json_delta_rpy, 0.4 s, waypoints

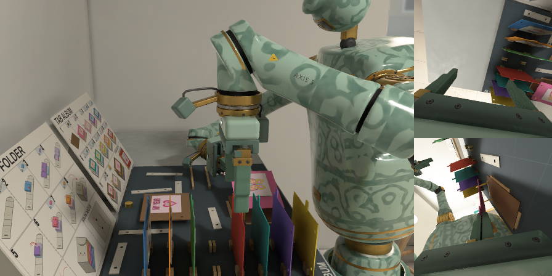R 372 -77 867, -43 87 -23, 0 -26 -97, 1. L 436 405 1021, 0 -1 -100, -1 -100 1, 110. Base. Camera 521 1000 1266, -6 -96 -26, -100 7 0

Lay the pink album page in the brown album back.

{"right": {"position": {"x": 0.3, "y": 4.0, "z": -20.0}, "rotation": {"roll": -4.3, "pitch": 0.1, "yaw": 0.0}, "grip": 0.00}, "left": {"position": {"x": 0.4, "y": 1.0, "z": -0.6}}, "base": {"forward": 0.0, "left": -0.1, "turn_left": 0.0}}
